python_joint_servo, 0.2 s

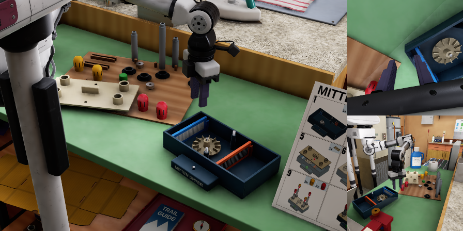R joints -28 104 95 114 79 80 -47, 634 -220 96, 0 0 -100, -61 -79 0, 35. Torso joints 611. Base. Camera -363 -627 768, 75 36 -56, 45 -90 2
arm.servo_j([-0.482, 1.822, 1.660, 1.986, 1.373, 1.390, -0.813])
arm.gripper.move(0.035)
torso.move(0.611)
base.move(0.000, 0.000, 0.000)

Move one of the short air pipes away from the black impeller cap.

arm.servo_j([-0.542, 1.809, 1.644, 1.891, 1.365, 1.429, -0.498])
